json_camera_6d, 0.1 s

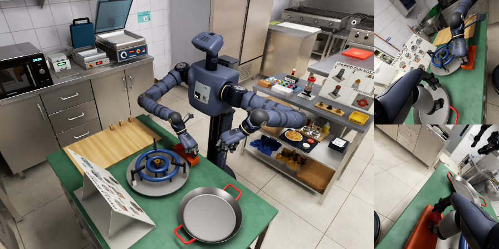R 23 161 1311, 3 80 60, 68 42 -60, 25, tips 16 24 124, 23 64 125, 6 65 125, -10 43 56, -22 42 51. L 181 118 1072, -2 81 59, 100 3 -1, 27, tips 14 -26 124, 24 -67 125, 6 -68 125, -10 -40 66, -21 -40 59. Base. Camera 1819, 2 -81 -59
{"right": {"position": [0.023, 0.161, 1.311], "rotation": [0.732, -0.425, 0.533, 0.681, 0.423, -0.598], "gripper": 0.025, "thumb": [0.016, 0.024, 0.124], "index": [0.023, 0.064, 0.125], "middle": [0.006, 0.065, 0.125], "ring": [-0.010, 0.043, 0.056], "little": [-0.022, 0.042, 0.051]}, "left": {"position": [0.181, 0.118, 1.072], "rotation": [0.024, -0.586, 0.810, 0.999, 0.033, -0.005], "gripper": 0.027, "thumb": [0.014, -0.026, 0.124], "index": [0.024, -0.067, 0.125], "middle": [0.006, -0.068, 0.125], "ring": [-0.010, -0.040, 0.066], "little": [-0.021, -0.040, 0.059]}, "base": [0.000, 0.000, 0.000]}

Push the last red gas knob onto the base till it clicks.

{"right": {"position": [0.022, 0.168, 1.315], "rotation": [0.732, -0.424, 0.533, 0.681, 0.424, -0.597], "gripper": 0.010, "thumb": [0.021, 0.068, 0.103], "index": [0.019, 0.039, 0.114], "middle": [0.006, 0.044, 0.115], "ring": [-0.011, 0.043, 0.055], "little": [-0.022, 0.042, 0.051]}, "left": {"position": [0.181, 0.118, 1.072], "rotation": [0.024, -0.586, 0.810, 0.999, 0.033, -0.006], "gripper": 0.026, "thumb": [0.015, -0.025, 0.124], "index": [0.024, -0.067, 0.125], "middle": [0.006, -0.068, 0.125], "ring": [-0.010, -0.041, 0.066], "little": [-0.021, -0.040, 0.059]}, "base": [0.000, 0.000, 0.000]}
